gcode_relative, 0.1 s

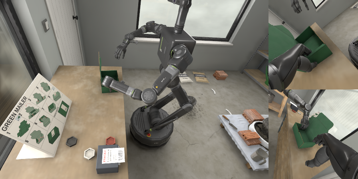R 389 -232 955, 20 28 -94, 53 77 35, 79, tips 15 0 124, 21 94 125, 4 94 125, -13 93 122, -28 94 107. L 479 89 832, 1 -12 -99, -3 99 -12, 4, tips 14 -35 124, 21 -54 125, 5 -54 125, -12 -54 121, -27 -54 109. Base. Camera 440 983 1624, -13 -74 -66, -99 10 9

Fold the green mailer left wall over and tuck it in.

T1 G91 G1 X-0.1 Y0.6 Z0.2 A0.0 B0.0 C0.0 S78.8
T2 G91 G1 X-0.1 Y0.4 Z0.0 A0.0 B0.0 C0.0 S0.0
M100 (base) 4.0 25.9 0.0
